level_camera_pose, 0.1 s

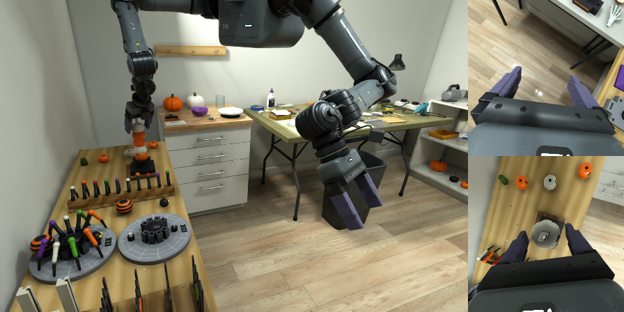R -390 348 1030, -33 89 31, 69 0 73, 74. L 272 318 436, 45 77 -46, -71 0 -70, 94. Base. Camera 1297, 1 42 91, 100 -2 0
R403587507467589531569500573074 L568579359545577454429500430094 B500500500

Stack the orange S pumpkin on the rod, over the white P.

R406585504467589531569500573074
